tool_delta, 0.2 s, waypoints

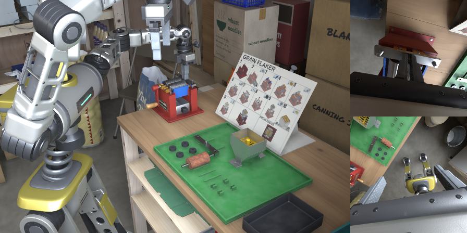R -50 311 968, 0 100 0, -18 0 -98, 110. L 15 659 1607, 0 100 0, 50 0 -87, 7. Base. Camera 817, -2 48 88, 100 5 0

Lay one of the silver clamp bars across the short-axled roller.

R500500500 L500500502500500501493
